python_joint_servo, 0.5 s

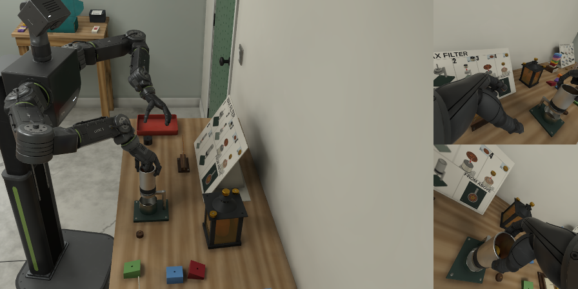R joints 109 62 -118 128 53 -66 82, 480 -222 199, -2 1 -100, 100 -8 -2, 49, tips 12 9 105, 20 70 106, 5 70 105, -8 33 49, -18 33 44. L joints 93 54 -102 132 38 -42 119, 459 30 252, 0 -71 -70, -100 -1 0, 72, tips 13 3 105, 18 -81 106, 3 -82 106, -11 -82 102, -24 -82 89. Torso joints 830. Base. Camera 762 -1342 1096, -3 83 -56, 99 9 7
right.servo_j([1.904, 1.076, -2.067, 2.232, 0.933, -1.144, 1.426])
right.gripper.move(0.049)
right.move_thumb(0.012, 0.009, 0.105)
right.move_index(0.020, 0.070, 0.106)
right.move_middle(0.005, 0.070, 0.105)
right.move_ring(-0.008, 0.033, 0.049)
right.move_little(-0.018, 0.033, 0.044)
left.servo_j([1.617, 0.936, -1.778, 2.307, 0.664, -0.731, 2.085])
left.gripper.move(0.072)
left.move_thumb(0.013, 0.003, 0.105)
left.move_index(0.018, -0.081, 0.106)
left.move_middle(0.003, -0.082, 0.106)
left.move_ring(-0.011, -0.082, 0.102)
left.move_little(-0.024, -0.082, 0.089)
torso.move(0.830)
base.move(0.000, 0.000, 0.000)

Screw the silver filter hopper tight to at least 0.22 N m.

right.servo_j([2.162, 0.548, -2.409, 2.040, 1.396, -1.403, 2.483])
right.gripper.move(0.034)
right.move_thumb(0.015, 0.030, 0.102)
right.move_index(0.019, 0.056, 0.104)
right.move_middle(0.005, 0.057, 0.103)
right.move_ring(-0.008, 0.034, 0.049)
right.move_little(-0.018, 0.034, 0.043)
left.servo_j([1.619, 0.934, -1.778, 2.305, 0.668, -0.731, 2.084])
left.move_index(0.017, -0.081, 0.106)
left.move_ring(-0.011, -0.083, 0.102)
left.move_little(-0.023, -0.083, 0.089)
